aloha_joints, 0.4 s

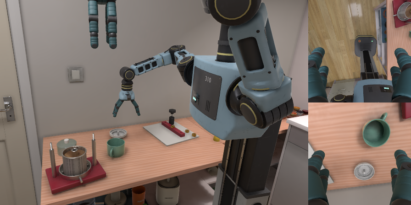R joints 59 106 -77 118 90 -71 11, 321 -476 1034, 1 0 -100, 100 2 1, 112, tips 19 -66 131, 19 66 132, -19 66 132, -19 -66 131. L joints 153 10 -133 57 -27 109 -58, 456 122 1457, 0 0 -100, 0 -100 0, 112, tips 19 66 131, 19 -66 131, -19 -66 131, -19 66 131. Torso joints 833. Base. Camera 472 667 1490, -25 -91 -32, -97 24 5
[2.675, 0.172, -2.327, 0.987, -0.473, 1.896, -1.008, 1.00, 0.019, 0.066, 0.131, 0.019, -0.066, 0.131, -0.019, -0.066, 0.131, -0.019, 0.066, 0.131, 1.030, 1.857, -1.342, 2.052, 1.563, -1.235, 0.193, 1.00, 0.019, -0.066, 0.131, 0.019, 0.066, 0.132, -0.019, 0.066, 0.132, -0.019, -0.066, 0.131, 0.833, 0.000, 0.000, 0.000]

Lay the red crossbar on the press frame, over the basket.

[2.674, 0.172, -2.327, 0.992, -0.474, 1.892, -1.008, 1.00, 0.019, 0.066, 0.131, 0.019, -0.066, 0.131, -0.019, -0.066, 0.131, -0.019, 0.066, 0.131, 1.002, 2.132, -1.643, 2.051, 1.592, -0.942, -0.217, 1.00, 0.019, -0.066, 0.131, 0.019, 0.066, 0.132, -0.019, 0.066, 0.132, -0.019, -0.066, 0.131, 0.834, 0.000, 0.000, 0.000]
